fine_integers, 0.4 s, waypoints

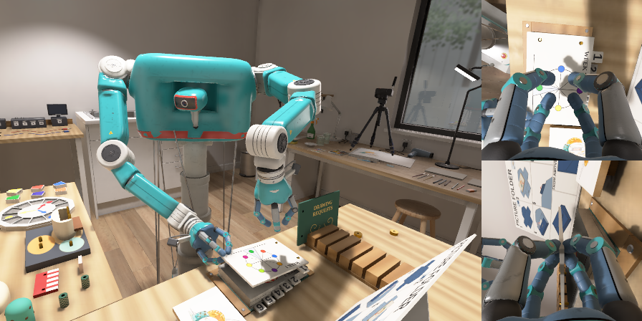R 532 59 63, 87 50 -3, -34 53 -78, 5, tips 0 -9 120, 9 0 120, 0 9 120, -10 0 120. L 542 182 155, -13 23 -96, 25 95 19, 25, tips 0 19 123, 19 0 123, 0 -19 123, -19 0 123. Base. Camera 1086 -28 477, -94 20 -29, 19 98 5
53180,5877,6282,-10440,12281,-2839,498,0,-913,11992,897,0,11954,0,926,11972,-997,0,11977,54172,18173,15489,-3597,-29417,-3207,2493,0,1917,12283,1923,0,12322,0,-1916,12319,-1943,0,12328,0,0,0

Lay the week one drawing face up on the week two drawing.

53142,5944,5922,-10448,12283,-2842,0,0,656,10906,-1508,300,10042,0,-1468,10076,1508,300,10075,54171,18175,15488,-3597,-29418,-3205,2511,0,1926,12283,1891,0,12327,0,-1949,12332,-1955,0,12324,-2,0,4
